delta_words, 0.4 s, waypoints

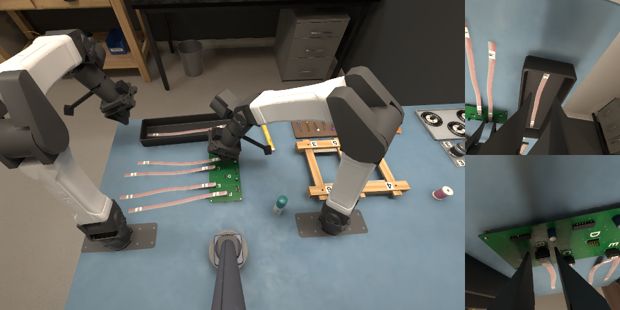R -21 609 380, -49 87 -4, 7 -1 -100, 30. L -342 514 466, 35 93 8, -14 -3 99, 27. Camera 632, 0 84 54, 100 0 0

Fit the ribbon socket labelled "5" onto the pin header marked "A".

R left 2 up 1 tipaway 0 L tipaway 0
